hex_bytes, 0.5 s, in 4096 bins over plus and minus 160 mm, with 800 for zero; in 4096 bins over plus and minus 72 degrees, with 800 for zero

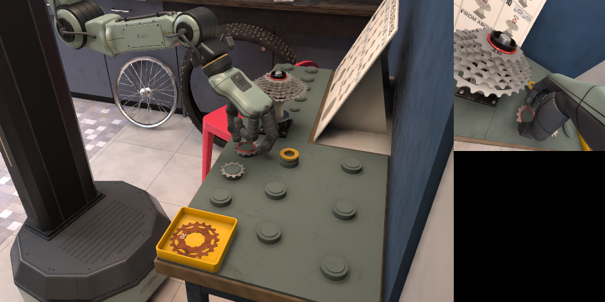R 37 499 754, -3 100 -1, 81 2 -59, 47, tips 20 24 148, 31 89 150, 8 90 149, -14 48 79. Camera 530, -1 57 82, 100 3 0

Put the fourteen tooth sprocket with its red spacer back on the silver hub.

7FE7FC8118008008009D57FE80B8067FF7F58018007ED8088108007FF
